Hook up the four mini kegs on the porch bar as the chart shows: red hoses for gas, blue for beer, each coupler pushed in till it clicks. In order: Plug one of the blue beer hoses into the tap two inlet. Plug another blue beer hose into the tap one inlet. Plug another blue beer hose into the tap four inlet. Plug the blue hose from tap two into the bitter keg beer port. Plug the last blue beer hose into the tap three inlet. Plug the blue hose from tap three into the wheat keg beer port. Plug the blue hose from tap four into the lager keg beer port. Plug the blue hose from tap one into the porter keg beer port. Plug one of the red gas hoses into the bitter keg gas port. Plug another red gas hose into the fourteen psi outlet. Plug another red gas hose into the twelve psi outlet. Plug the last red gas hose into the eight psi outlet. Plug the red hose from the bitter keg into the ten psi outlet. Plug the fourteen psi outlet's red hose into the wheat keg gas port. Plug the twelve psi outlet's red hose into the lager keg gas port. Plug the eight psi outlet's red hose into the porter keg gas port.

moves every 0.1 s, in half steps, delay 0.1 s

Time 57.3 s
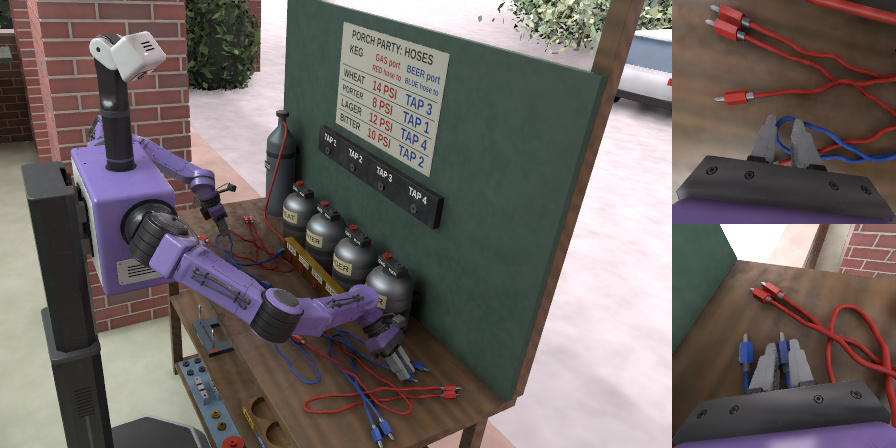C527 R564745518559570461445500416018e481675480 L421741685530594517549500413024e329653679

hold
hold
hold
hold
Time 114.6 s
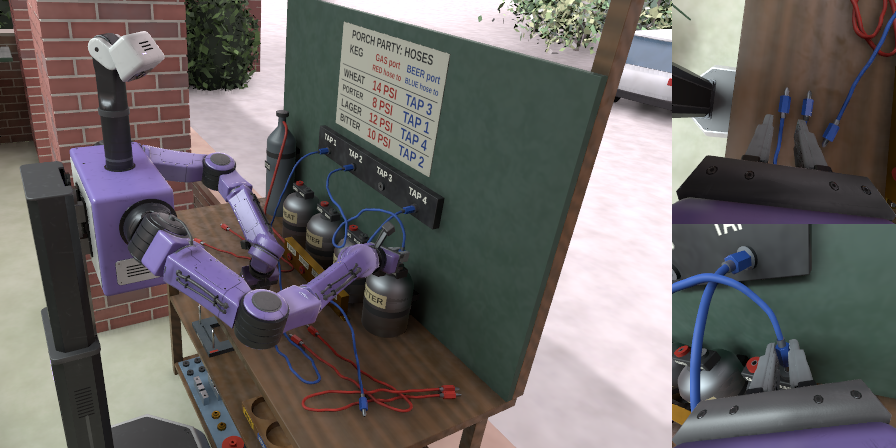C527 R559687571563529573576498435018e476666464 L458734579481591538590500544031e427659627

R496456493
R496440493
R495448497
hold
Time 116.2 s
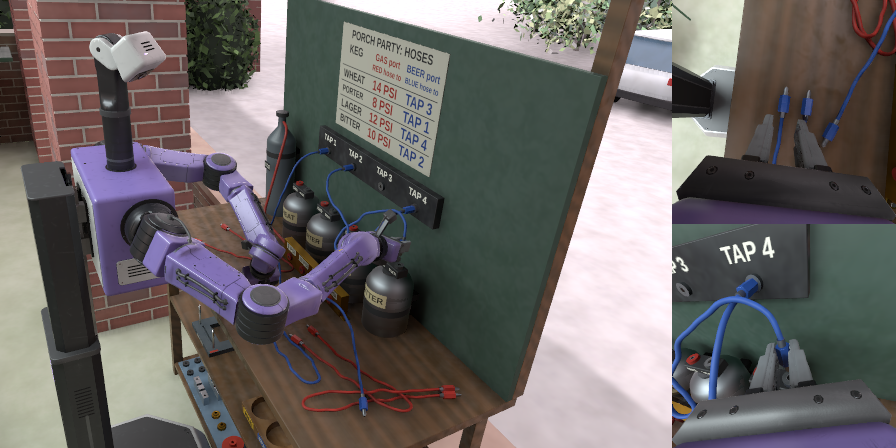C527 R558678570562530572576498435018e476661462 L459734579481591538590500544031e427659627

hold
hold
hold
hold
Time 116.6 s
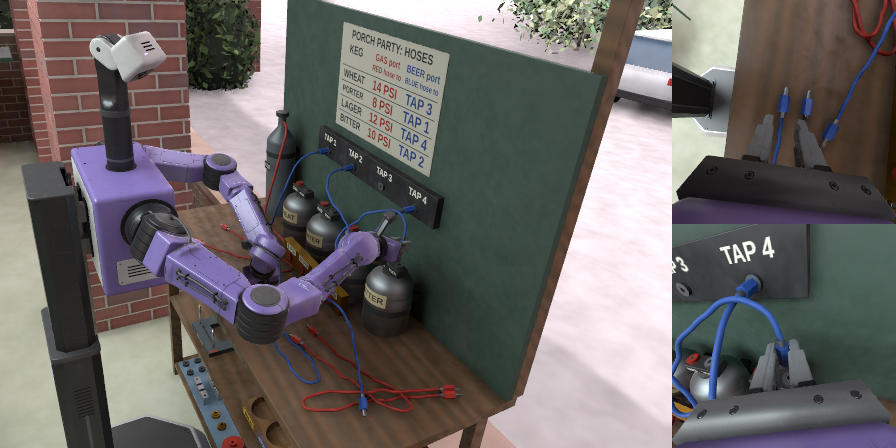C527 R558678571562530572576498435018e476661462 L459734579481591538590500544031e427659627

hold
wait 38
R500500500 L498502504
R500506500509500495500 L488518519
R500512500516500491500 L478534538
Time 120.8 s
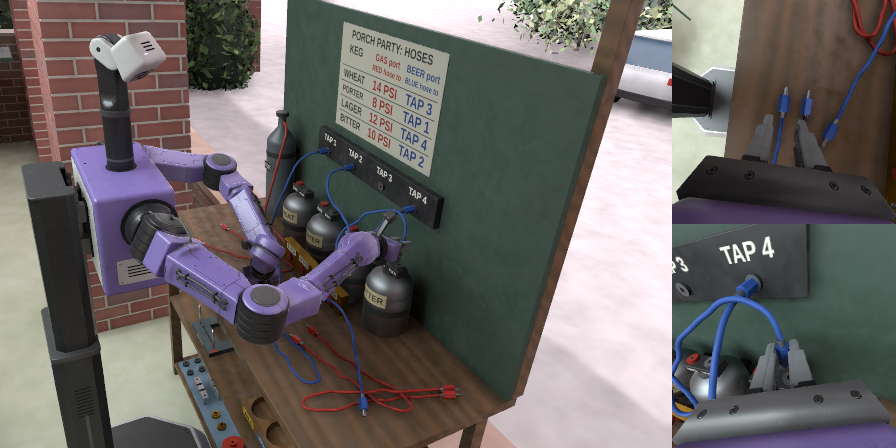C527 R558678570562530572576498435018e476661462 L459734580481591538590500544031e427659627

R500518500522500486500 L473548545
R499522501524500484500 L477552540
R499528499518500487500 L483552526
R497532497512500492500 L489548512
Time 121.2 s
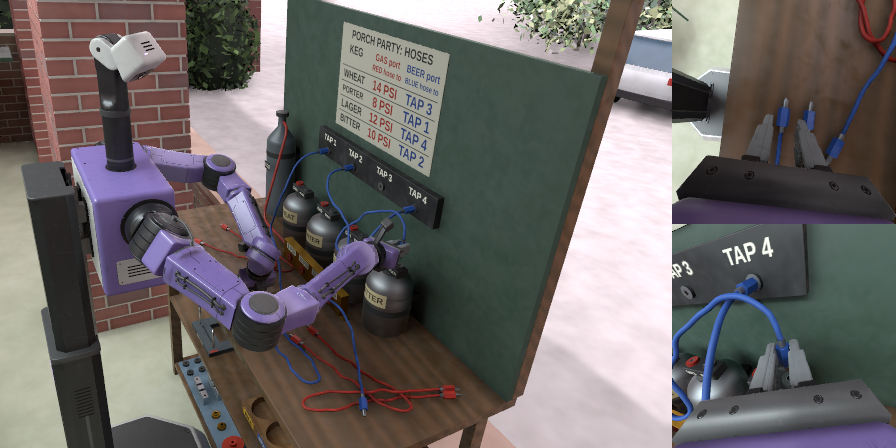C527 R558681571564520574576500435018e474666462 L455740585481591538590500544031e425662632

R499534496 L496534504
R499536499 L499520501
R501540501497500503500
R503542503493500507500 L500502500500498500469
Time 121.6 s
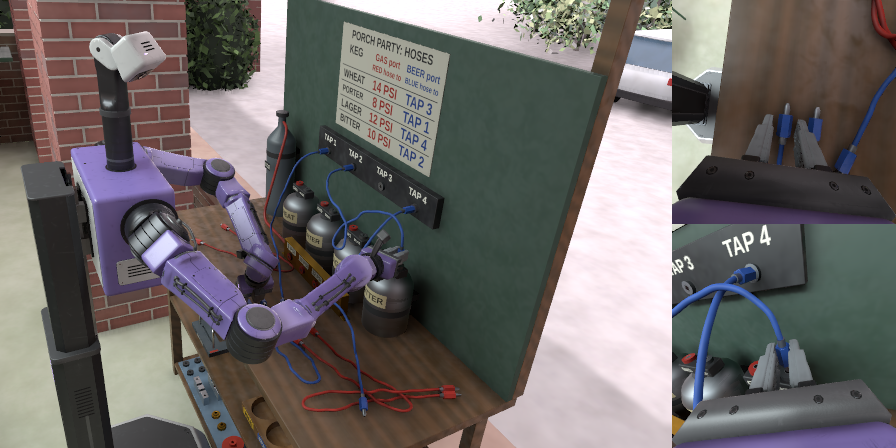C527 R558686570564514575576500435018e472674462 L454746587481591538590500544031e424666633

R504546504487500512500
R504544504487500512500
R503542503492500509500 L503500500500500500500
R501540501498502504500 L504502502
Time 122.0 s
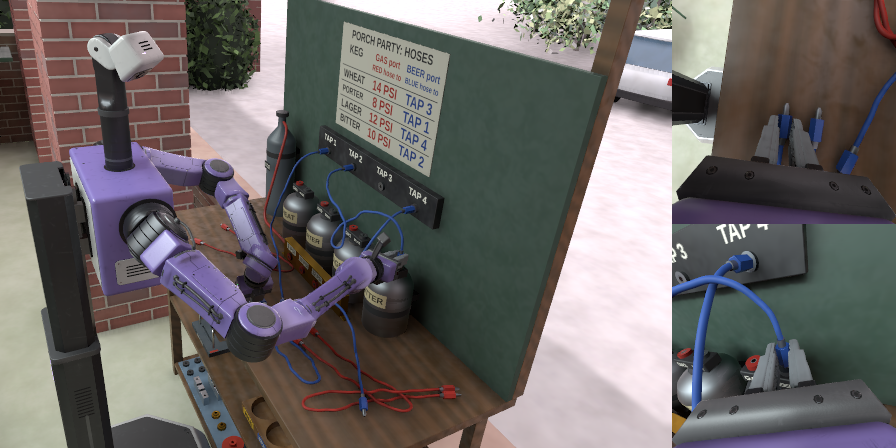C527 R558688571564516575576500435018e473673463 L454746587481591538589500545018e424666633

R501540501504500502500
R500532500506500497500
R500514497504500499500
R500498497
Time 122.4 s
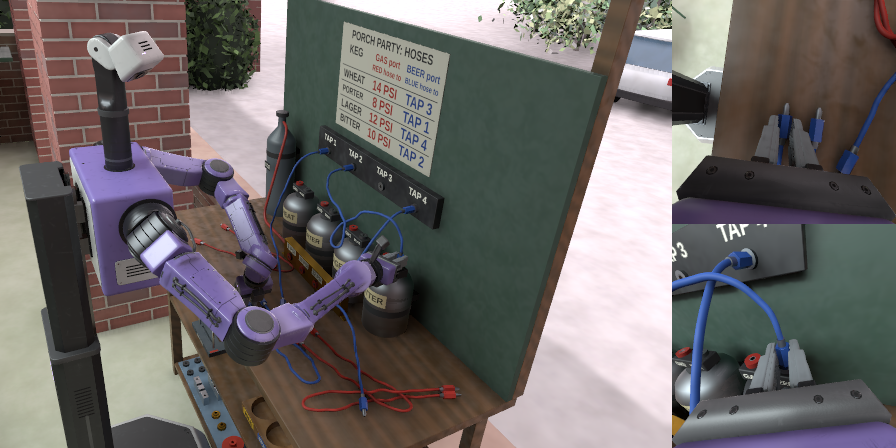C527 R558689570564513575576500435017e471677464 L454746587481591538589500545018e424666633

R501494499
hold
R500494500
hold
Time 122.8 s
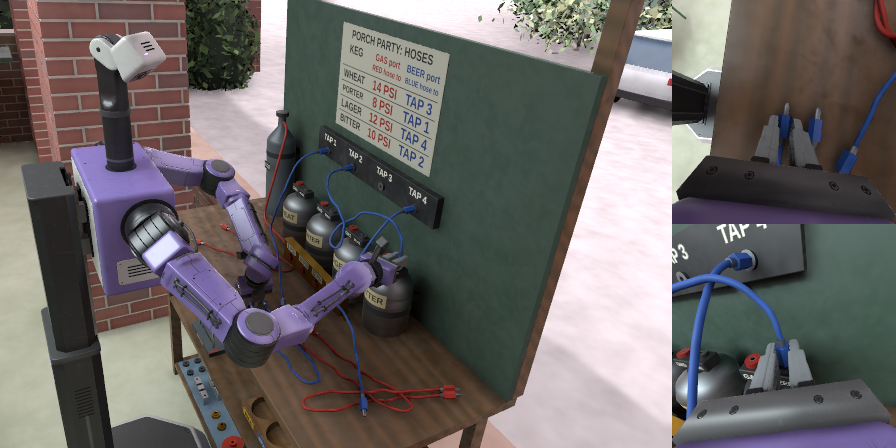C527 R558689570564513575576500435017e471676463 L454746587481591538589500545018e424666633

hold
hold
R500502500 L508462503499506496500
R500508500500500500514 L518422508495514491500
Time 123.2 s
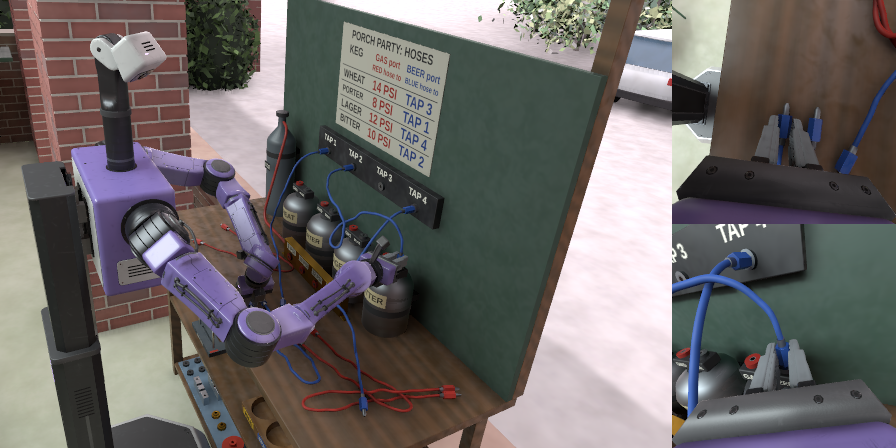C527 R558689570564514575576500435017e471676463 L454746587481591538589500545018e424666633

R500506500 L539382516491526484500
R493502495 L558364523487538477500
R473490473503506506500e480486469 L578358530485548468500
R446482446505514514500e462466440 L592358533482556462500
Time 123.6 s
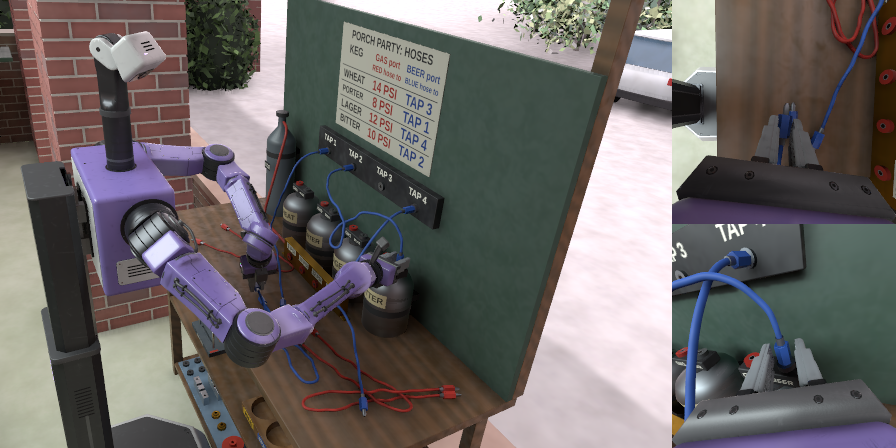C527 R558690570564514575576500435031e471676463 L461729589495594535595494532018e424657639

R422492430510528529500e453444424 L597364534480560459500
R406510428513540542500e456434430 L601368535480562456500
R407536444517550552500e473436452 L606372537478562455500
R416556460518556559500e491452475 L610374539479562452500
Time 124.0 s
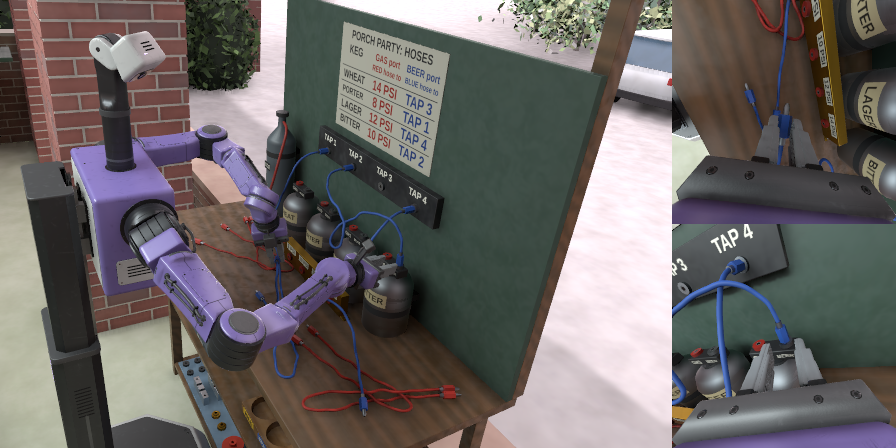C527 R547689560572521566564515425031e465670453 L476708594524595521597475502018e418646651

R427572472519558563500e507478499 L610374539480562451500
R435578475520560565500e516494512 L607374536480562451500
R442580471519560566500e520502520 L606368534484560452500
R450578465519562566500e521504521 L604366533488560454500
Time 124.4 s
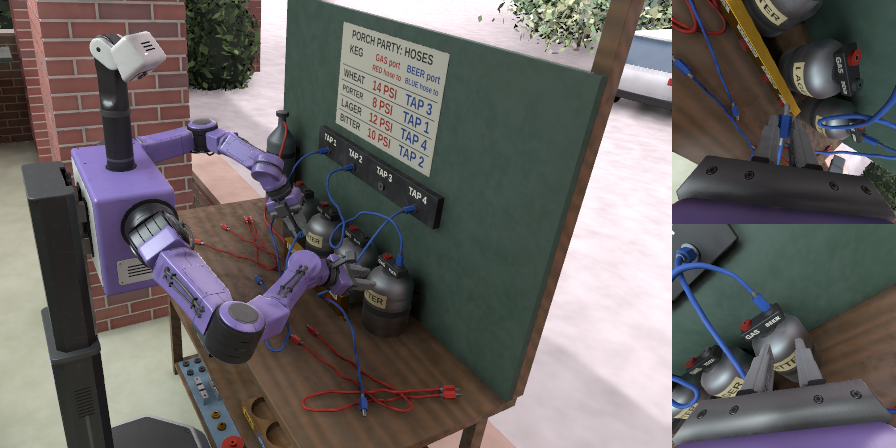C527 R536699555579540546530540413031e465664451 L493689600550586499584451476018e409644661

R460574452519562566500e515504516 L604366536500560457500
R469568442519562566500 L608374540509560462500
R480558429518562565500 L619398549512556462500
R490550417518560565500 L629428557511552464500
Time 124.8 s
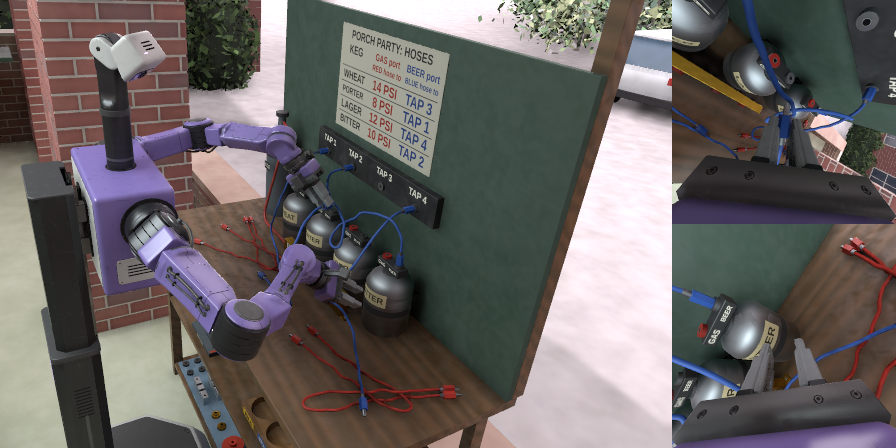C527 R530710548573563527486552416031e467664453 L509668606564574480559436452018e406644665

R503542404518560565500 L627460561505540469500
R512536393519560563500 L614482559501528477500
R515530385519560563500 L580496544501516486500
R517526381519560563500
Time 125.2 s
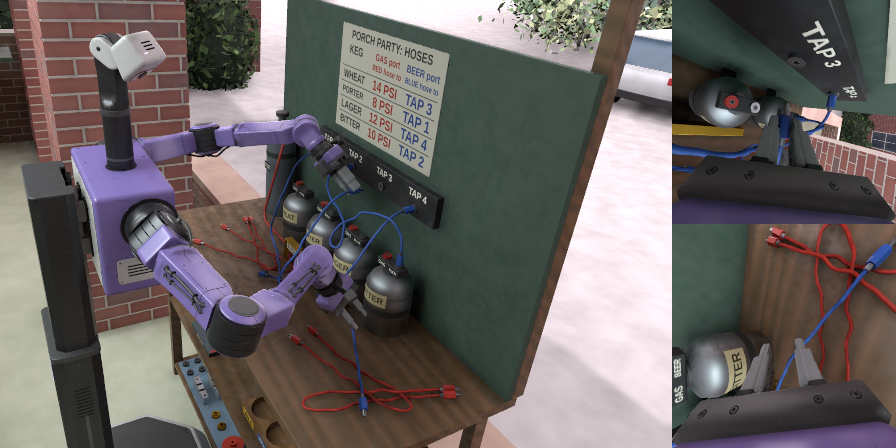C527 R530717533554583513443547432031e466660451 L528661615569565467537430439018e412645659

R515526376519560563500 L518502508
R513528376518560562500
R508530377515558559500
R507536384514554555500
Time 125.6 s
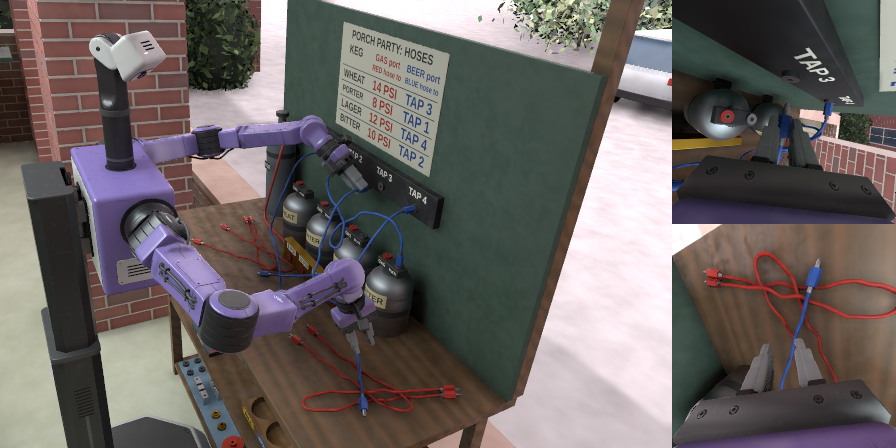C527 R533722514526596509413528460031e463655448 L531661617570563466534429438018e414646656

R501546402511548549500
R500552425509542543500
R498540453505528530500
R497524476
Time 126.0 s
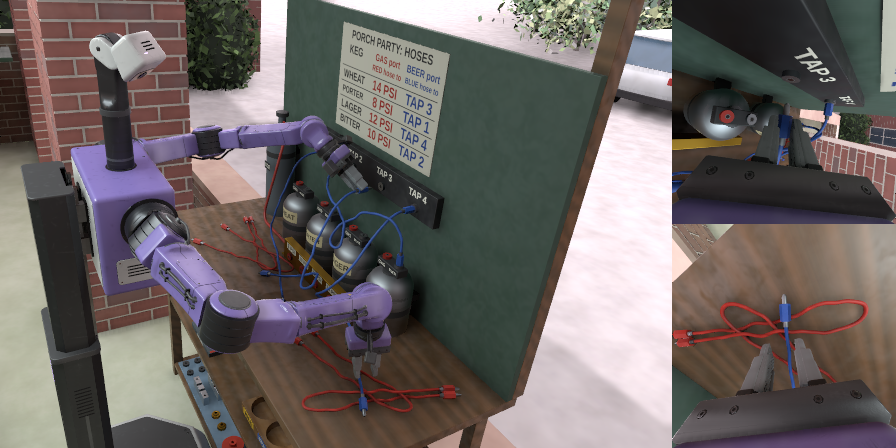C527 R533728500505599511402507483031e463655448 L532661617570563466534429438018e414646656

R498510491
hold
R499500499500502500500
hold
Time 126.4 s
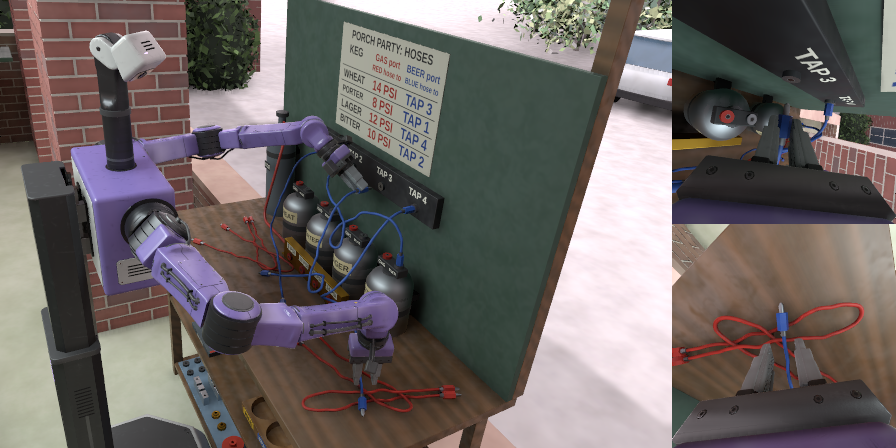C527 R533731497499599512401500490031e464657449 L532661617569563466534429438018e414646656

hold
hold
hold
hold
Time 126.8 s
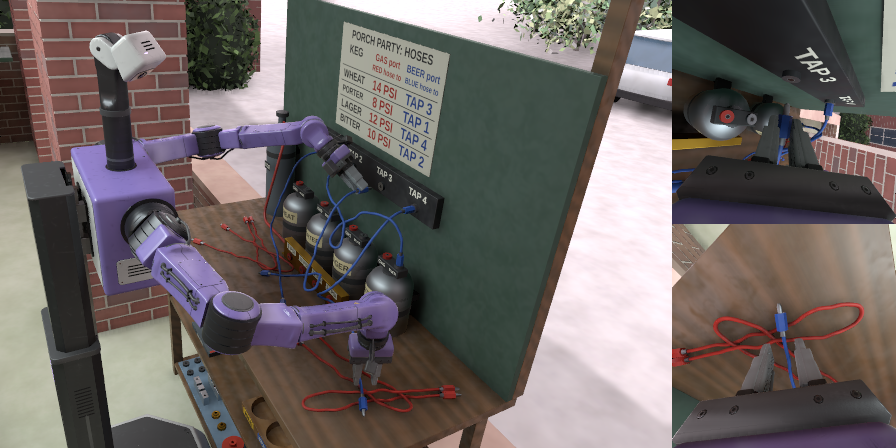C527 R533731497499599512400500490031e463657448 L532661617569564466534429438018e414646656

hold
hold
hold
hold
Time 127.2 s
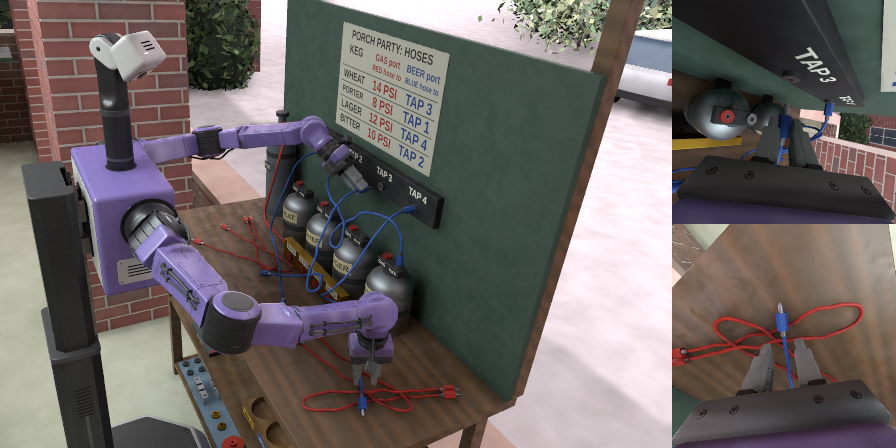C527 R533731497499599512400500490031e463657448 L532661617569564466534429438018e414646656

hold
hold
hold
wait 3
R501524483492506500497 L514500509499500501500
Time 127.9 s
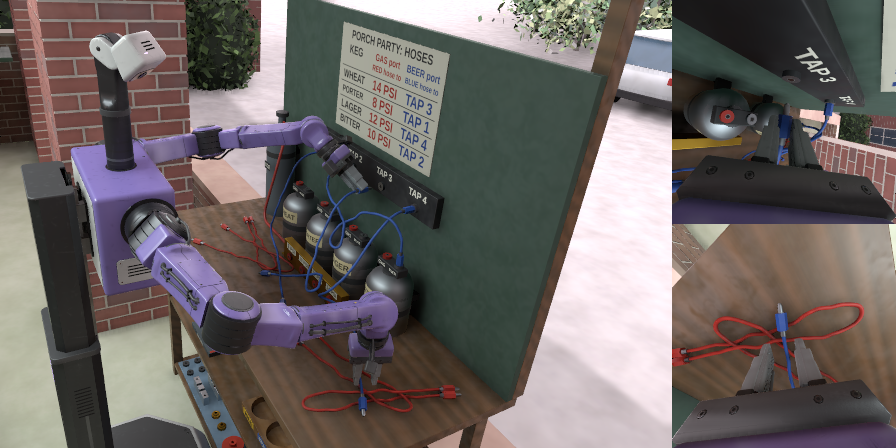C527 R533731497499599512400500490031e463657448 L532661617569564466534429438018e414646656

R500546467483510499500 L527498519497498503500
R501562465480512499500 L537498523
R502562472483510499500 L538500522
R501556489 L536500519
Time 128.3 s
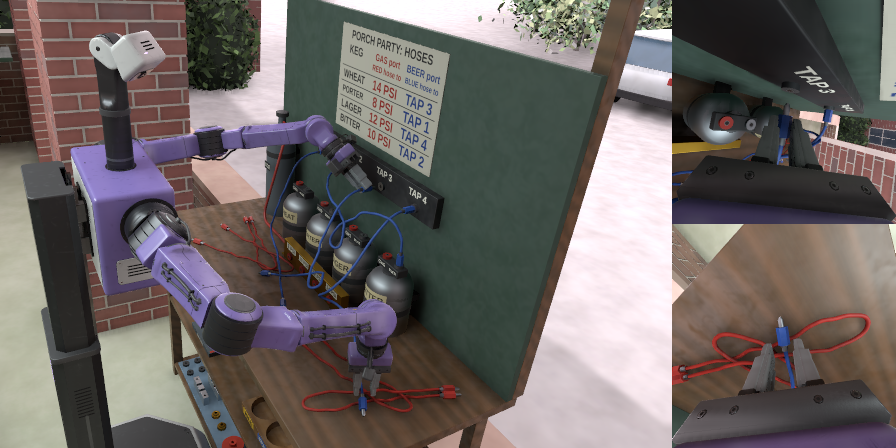C527 R533737493499600505400500495028e464658449 L535661619569564466535429439018e416646652

R499548499 L533500519
R498532504 L531498520
L531498520500500500500
L534500520500502503500
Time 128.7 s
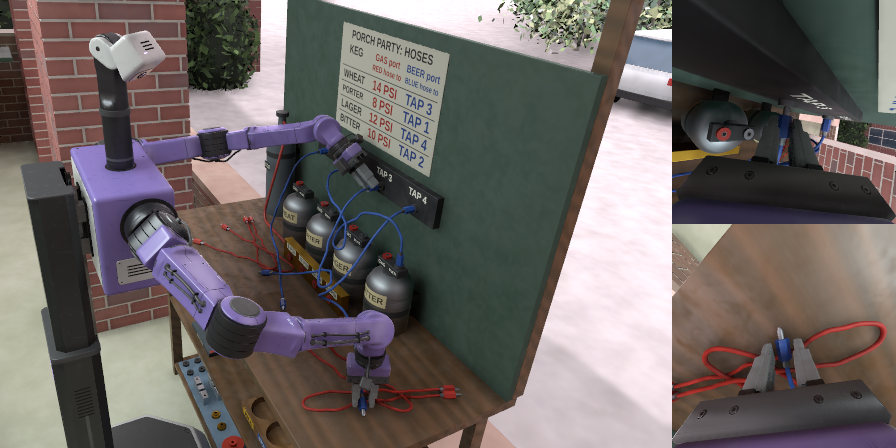C527 R533744492500600502400500497028e465661451 L540661622569564466536429439018e420644646

L529502517498504504500
L527502516501498499500
L529502514505492490500
L523504511506486486500
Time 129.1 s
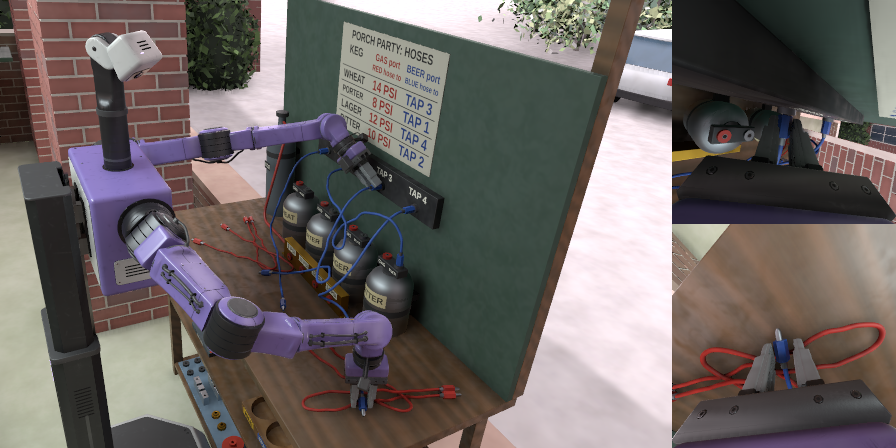C527 R532744492500600502400500497028e465661451 L542661623565566464537430439018e425641634

L519504510507486483500
L507502502503492489500
R507506502500500500472 L495500497500500497500
L493500495499504501500
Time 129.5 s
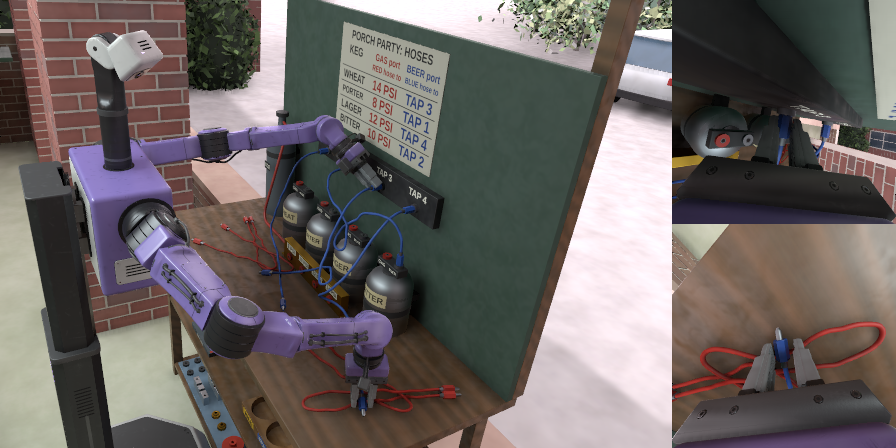C527 R533744492500600502400500497028e465661451 L542661623570564468536429439018e423643641

L493500495
L493500495499502501500
R499502499
hold
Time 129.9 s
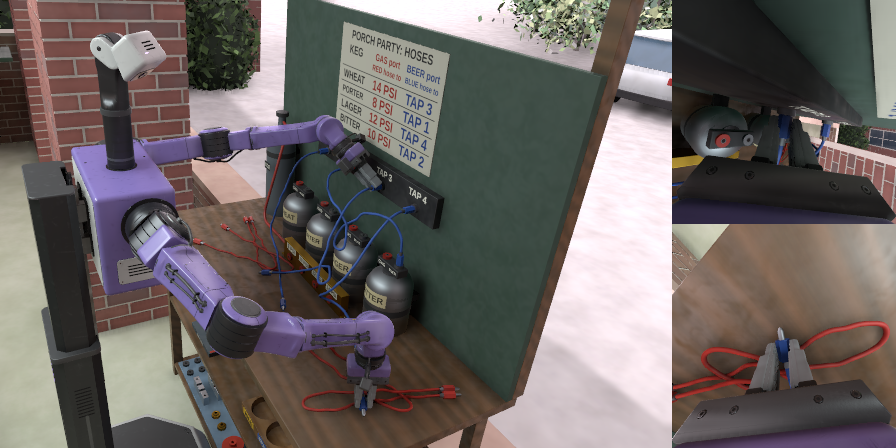C527 R533745492500600501400500497018e465661451 L542661623570564467535429439018e422644644

hold
hold
hold
L493500495499500501513
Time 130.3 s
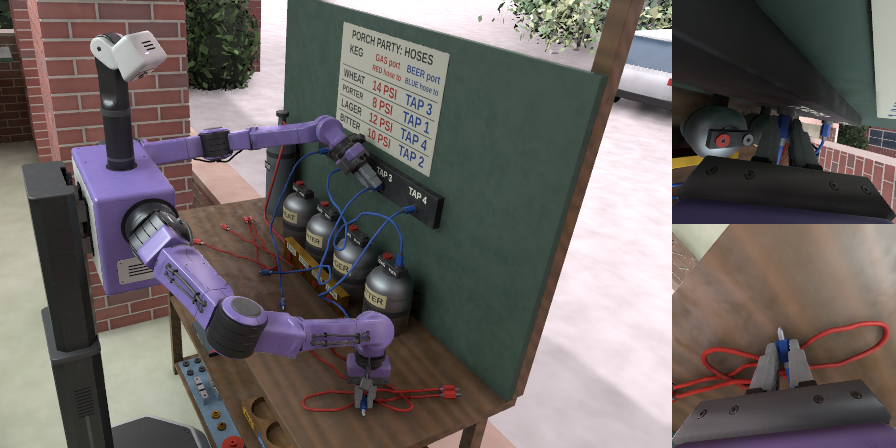C527 R533745492500600502400500497018e465661451 L542661623570563467535429439018e421644644

hold
hold
hold
L499500501
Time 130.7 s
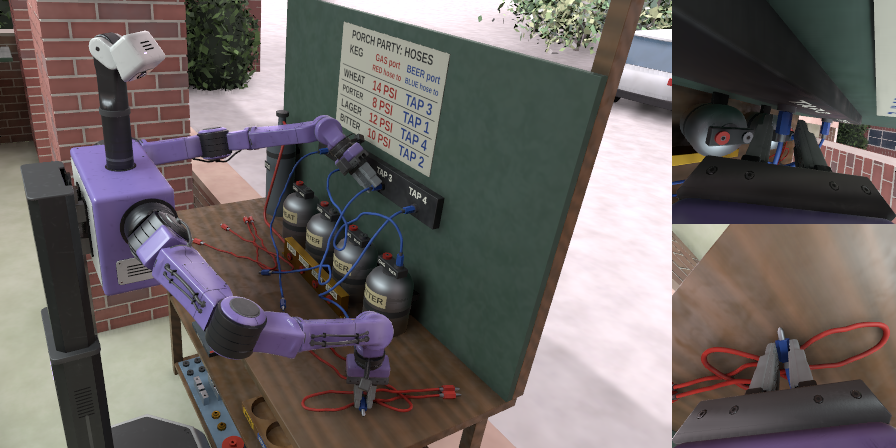C527 R533745492501600502400501497018e465661451 L541661622570563466535429439031e421644645

L475486511498498504500
L443466524497492505500
L401460540494482514500
L368468551490470519500
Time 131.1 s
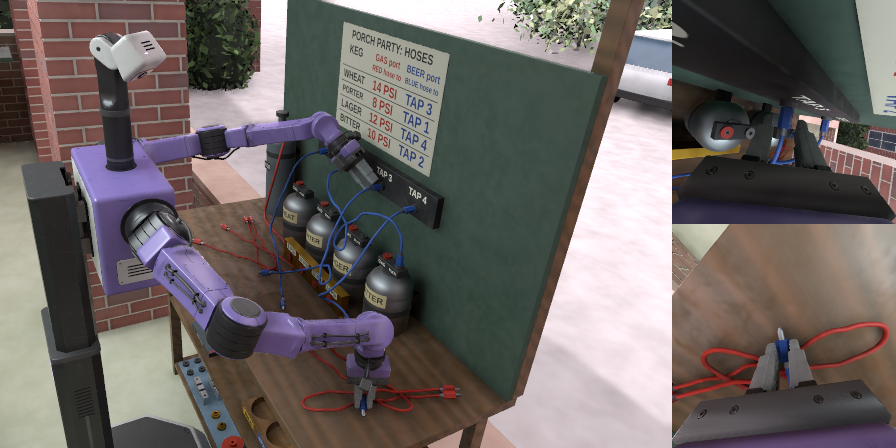C527 R533745492500600502400500497018e465661451 L537659624569564467538429441031e419644648

L348494552484458527500
L339520548481450533500
L339544542479444537500
L341560538479440540500
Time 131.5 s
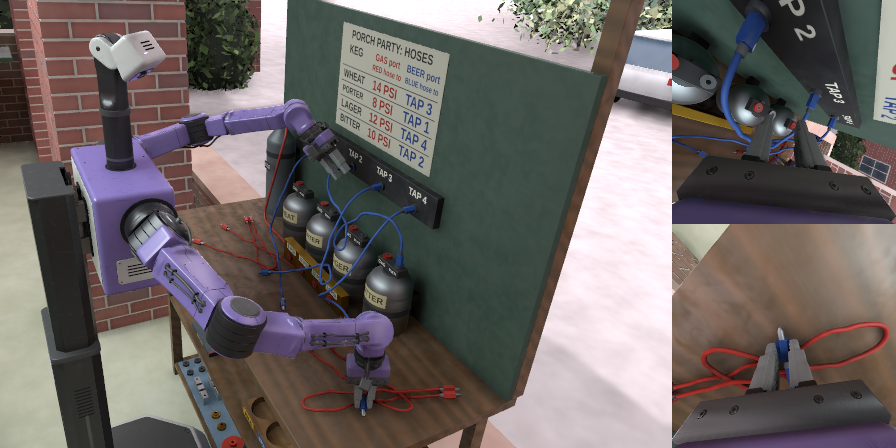C527 R533745492500600501400500497018e465661451 L514657632566571477558431457031e403641667

L347576532479438543500
L351584528479436543500
L356592524478436544500
L363596521478434544500
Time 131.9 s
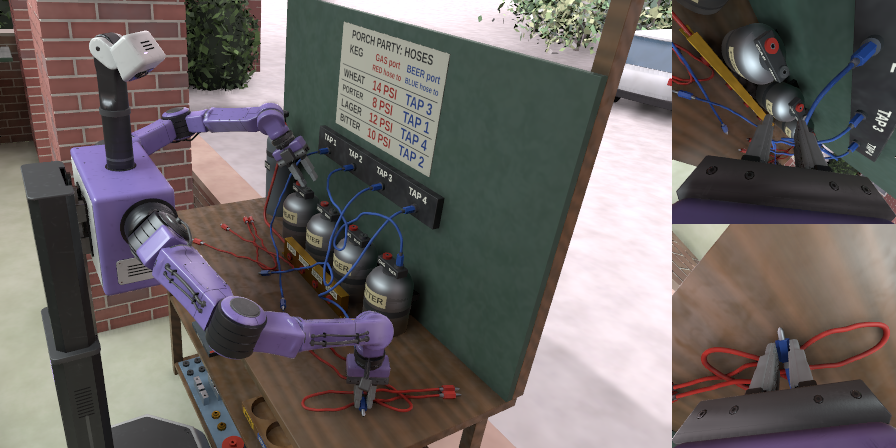C527 R533745492500600501400500497018e465661451 L491668637556582488581443488031e387641677

L375604513478432544500
L386612505479430543500
L413624492481430541500
L442634480481428541500
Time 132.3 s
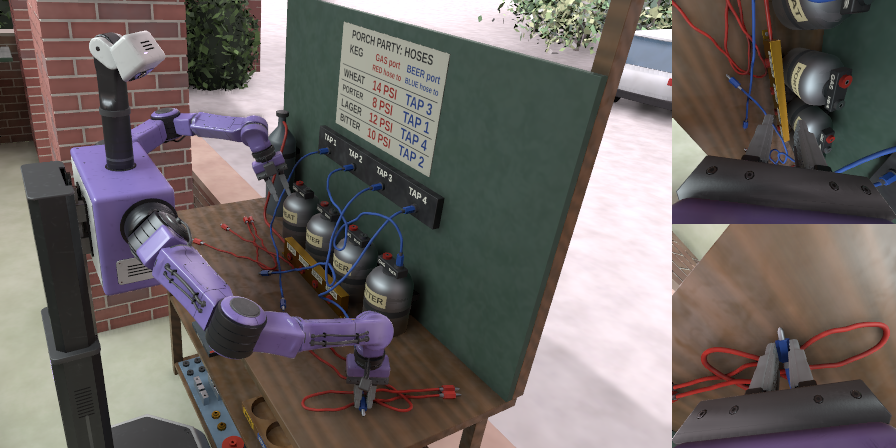C527 R533745492500600501400500497018e465661451 L472684639540592495589462525031e377644681

L476644465482430537500
L501650453482430534500
L510650451485432532500e577568466
L504644453487432530500
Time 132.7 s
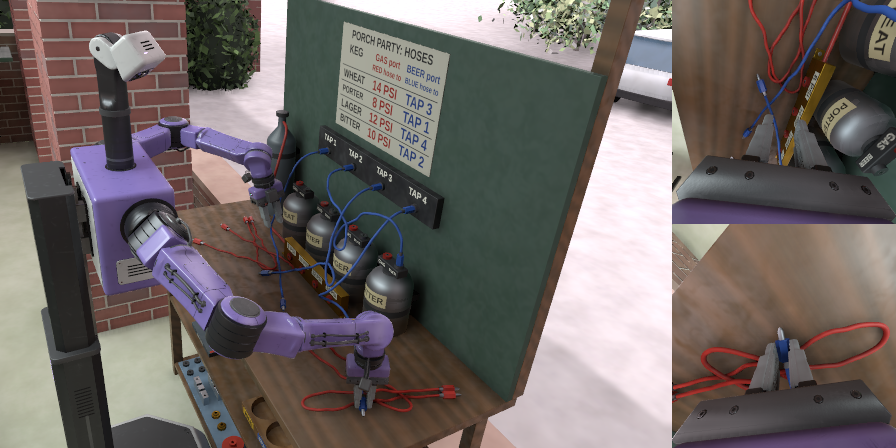C527 R533745492500600501400500497018e465661451 L467703635524597497581482556031e382650680

L497634460490438528500
L492620470494446524500
L494586481496464517500
L495552488498480510500
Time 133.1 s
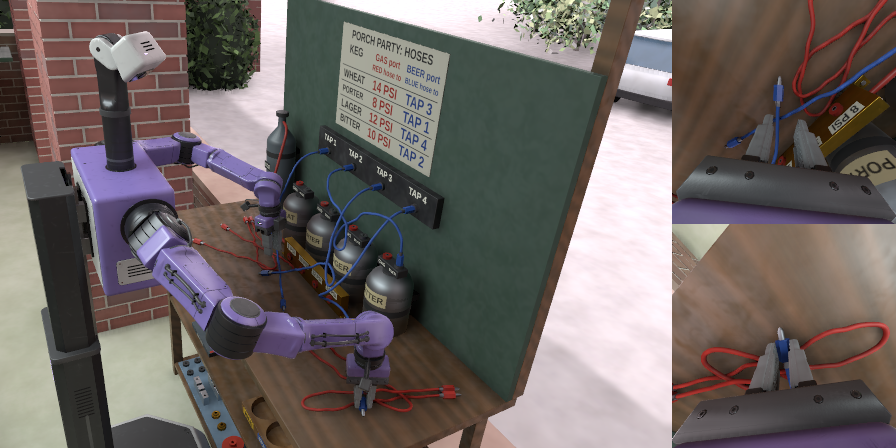C527 R533745492500600501400500497018e465661451 L467727628508600497556498583031e392660674

hold
hold
hold
hold
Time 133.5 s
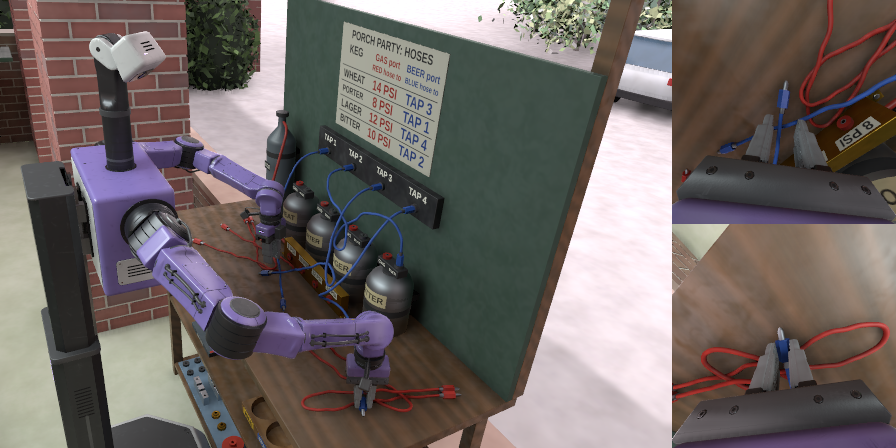C527 R533745492500600502400500497018e465661451 L467731627505600497551500586031e394663672

L484522506495498491497
L468544510491498484500
L462560512488498481500
L471562507490498482500
L487558501494498487500
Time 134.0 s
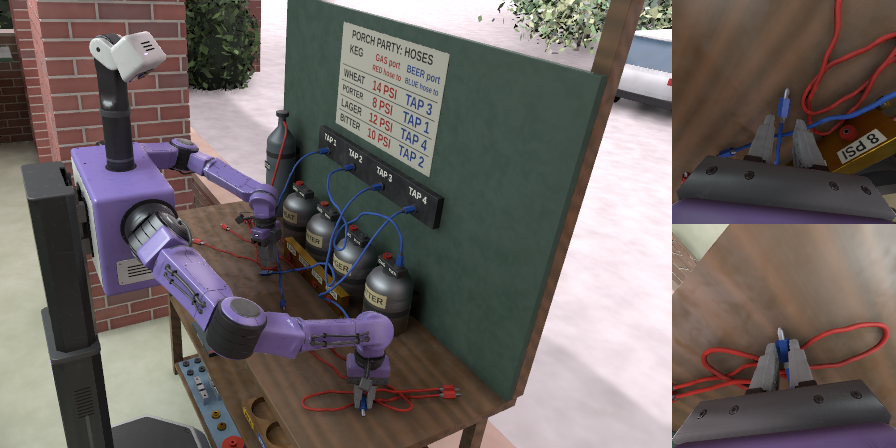C527 R533745492500600502400500497018e465661451 L464736628511599494550500586028e387667675

L500552494496500493500
L507536493
hold
L503508497
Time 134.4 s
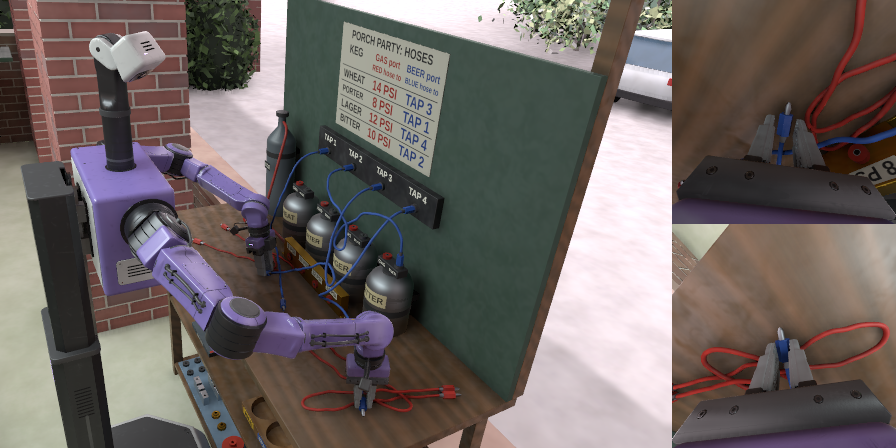C527 R533745492500600502400500497018e465661451 L462745628517598491550500587028e383672675

L500502500500500500472
hold
hold
hold
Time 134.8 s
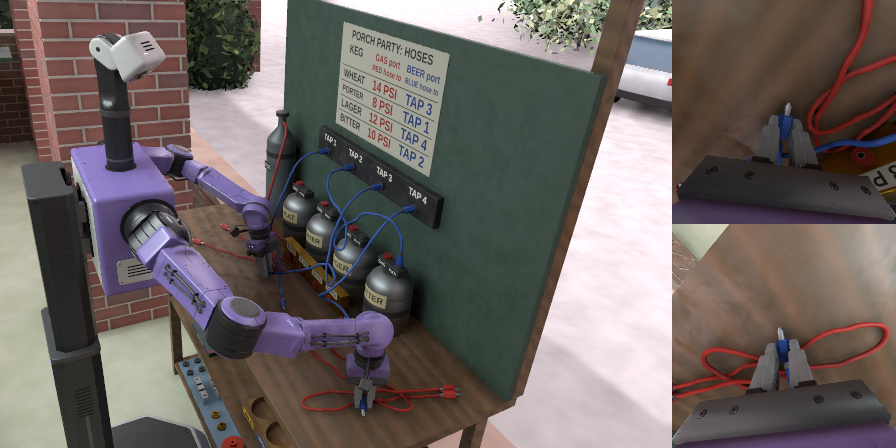C527 R533745492500600502400500497018e465661451 L463746628517598491550500586018e384672675

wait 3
L500462508499498496500
L500424521496496490500
L497388545491494478500
L493374570489492470500
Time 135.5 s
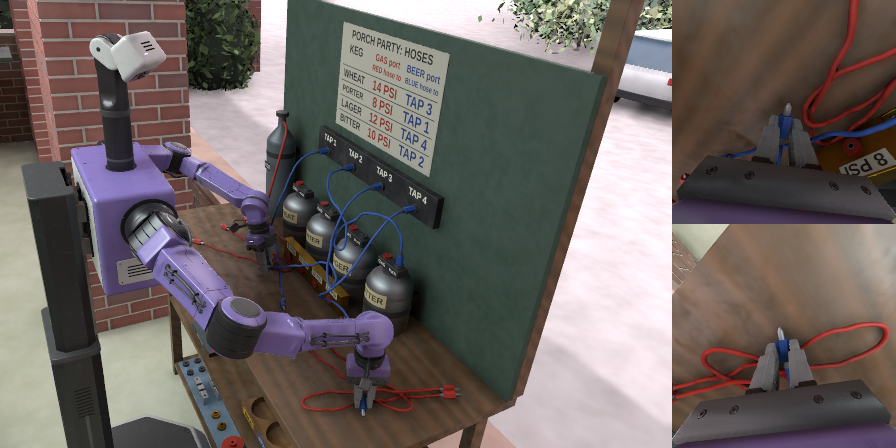C527 R533745492500600501400500497018e465661451 L463739630520598490549499587018e382670676

L490372594487490461500
L487378611485488457500
L486384625484488452500
L487388632482486449500
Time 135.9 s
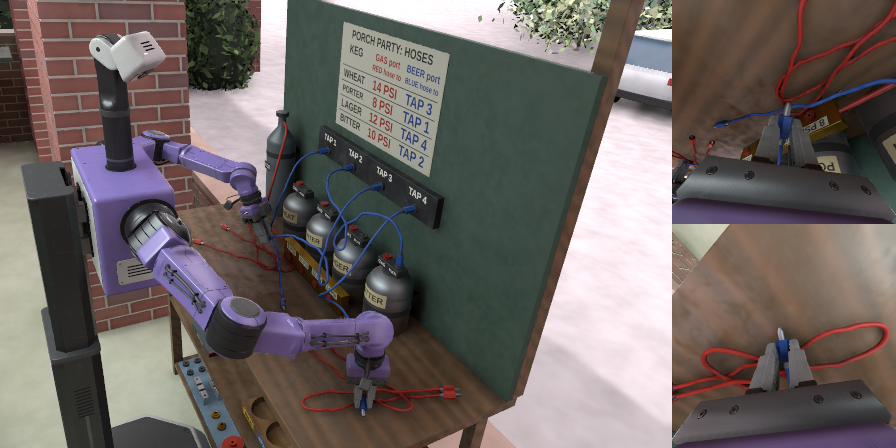C527 R533745492500600501400500497018e465661451 L461720644540591485544496590018e365664682

L489392638482486447500
L496394640480486445500
L509394642479484444500
L529396640481482442500
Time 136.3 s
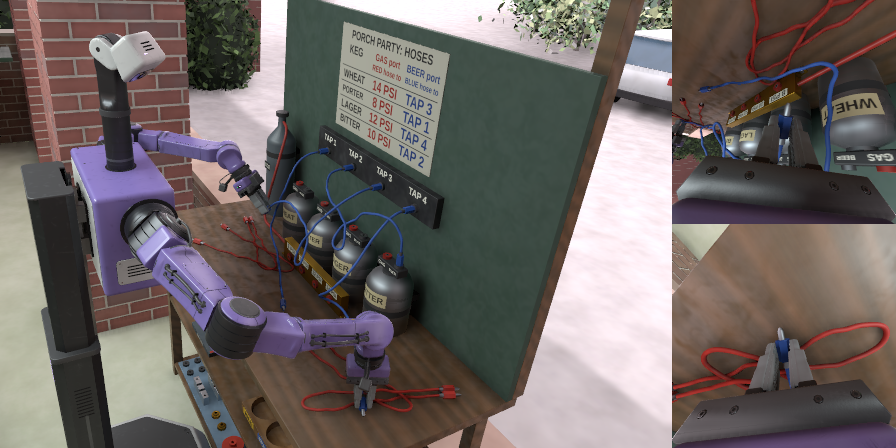C527 R533745492500600501400500497018e465661451 L460703664564574480536494593018e343657683

L565402630479480444500
L599410610480480445500
L620406578478482445500e565538509
L625404547479484446500e580542509
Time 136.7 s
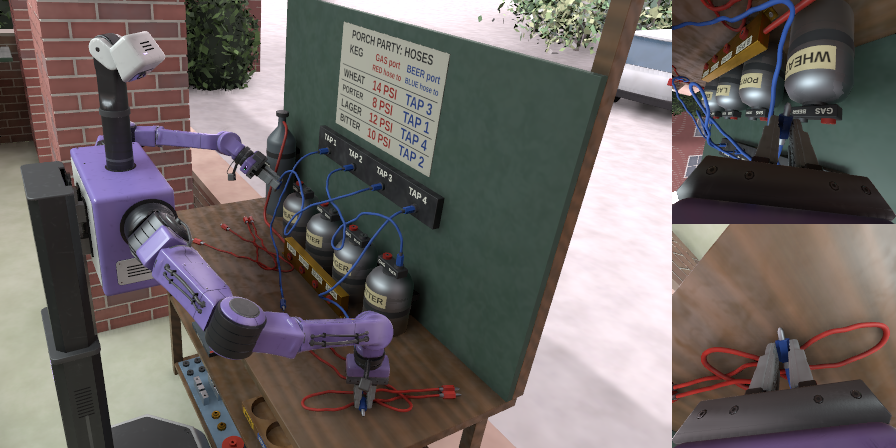C527 R533745492500600502400501497018e465661451 L470688684584550480526496597018e339656682

L622428517483488457500e586548503
L612460499488490468500
L583488490491494481500
hold
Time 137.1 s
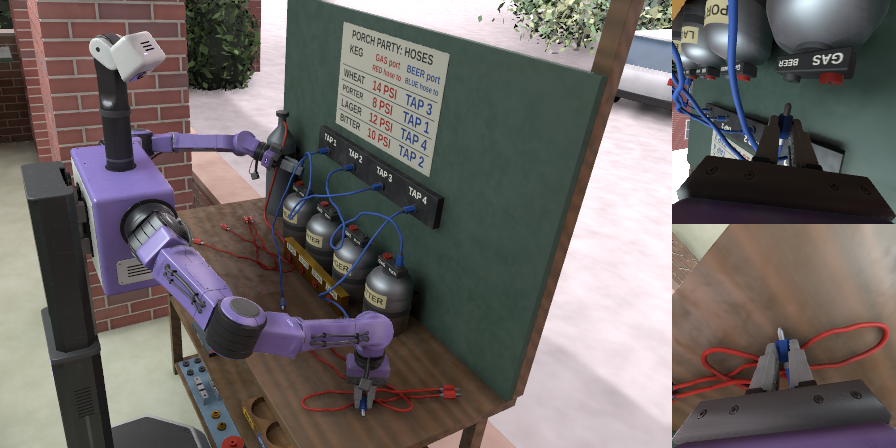C527 R533745492500600501400500497018e465661451 L486678687594530482520499598018e352663683

L522502494
hold
hold
hold
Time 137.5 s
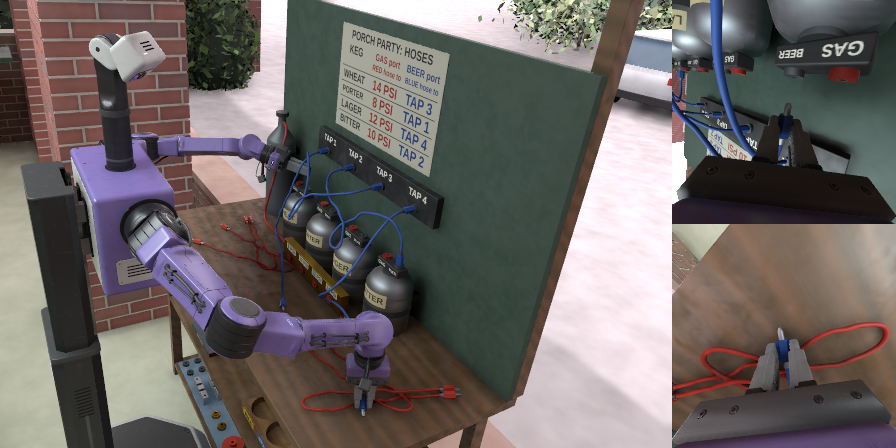C527 R533745492500600501400501497018e465661451 L492677687595525483518500598018e357665683

hold
hold
hold
hold
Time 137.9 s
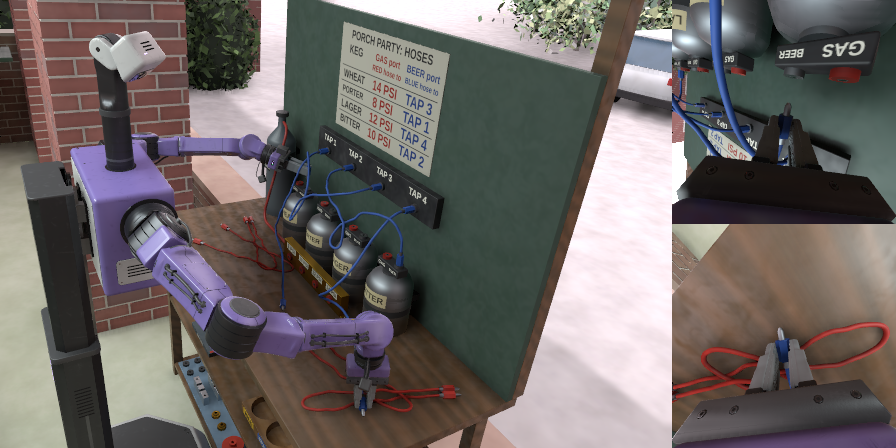C527 R533745492500600501400500497018e465661451 L492677687595525483518500598018e357665683

hold
hold
hold
hold
